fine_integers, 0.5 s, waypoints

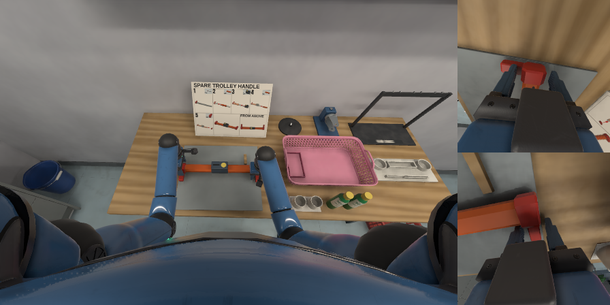R 446 -141 23, 1 0 -100, 0 -100 0, 46. L 487 246 43, 0 0 -100, 100 0 0, 68. Base. Head 1 59. Camera 98 1 847, 51 1 -86, 1 -100 0
44600,-14102,2250,-31405,69,-91,4555,48729,24615,4324,-22256,-22162,-3,6830,0,0,0,115,10341

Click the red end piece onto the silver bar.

43953,-14105,9401,-31378,68,-993,4555,48156,24616,10563,-22468,-22372,-494,6830,-1,-6,-2,90,10336
